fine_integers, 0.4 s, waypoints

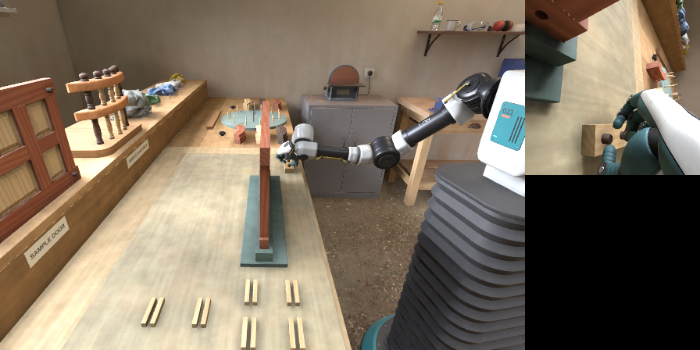R 497 -567 50, -34 -31 -89, 68 -73 0, 13, tips 17 27 106, 17 67 108, 6 43 74, -10 40 66, -21 39 60. Base. Camera 837 611 598, -16 -88 -44, -98 18 1
49736,-56741,5024,26918,10606,-6656,1290,1709,2724,10607,1723,6711,10786,611,4317,7400,-957,4047,6595,-2125,3932,5964,0,0,0

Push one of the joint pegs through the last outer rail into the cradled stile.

49158,-57446,3390,26918,10598,-6633,902,1712,2921,10610,1735,6439,10736,613,4326,7438,-1057,4047,6595,-2137,3917,6017,-7,11,0
